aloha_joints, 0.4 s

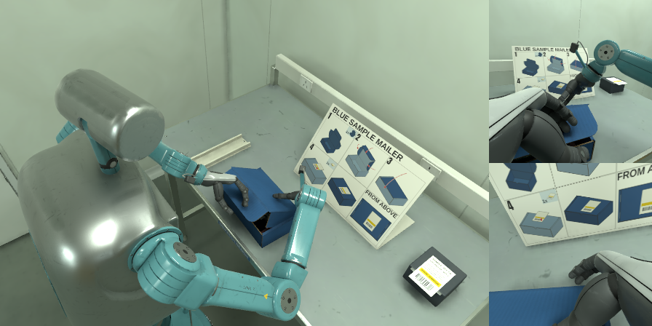R joints 47 22 -37 87 53 -78 82, 545 -72 97, -20 78 -60, 73 -28 -62, 87, tips 16 -4 124, 21 98 125, 4 97 125. L joints 45 34 -70 137 11 -66 100, 364 -39 167, 0 -71 -71, -99 7 -7, 35, tips 15 -22 124, 21 -72 126, 4 -72 125. Torso joints 313. Base. Camera -35 -616 1093, 41 55 -72, 80 -59 0
[0.780, 0.585, -1.229, 2.397, 0.185, -1.155, 1.750, 0.37, 0.015, -0.022, 0.124, 0.021, -0.072, 0.126, 0.004, -0.072, 0.125, 0.813, 0.392, -0.645, 1.526, 0.925, -1.362, 1.425, 0.90, 0.016, -0.004, 0.124, 0.021, 0.098, 0.125, 0.004, 0.097, 0.125, 0.313, 0.000, 0.000, 0.000]

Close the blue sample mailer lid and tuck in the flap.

[0.656, 0.591, -1.306, 2.324, -0.158, -1.005, 1.774, 0.37, 0.015, -0.022, 0.124, 0.021, -0.071, 0.125, 0.004, -0.073, 0.125, 0.810, 0.394, -0.645, 1.530, 0.922, -1.359, 1.422, 0.88, 0.011, -0.003, 0.124, 0.022, 0.097, 0.125, 0.004, 0.098, 0.125, 0.313, 0.000, 0.000, 0.000]
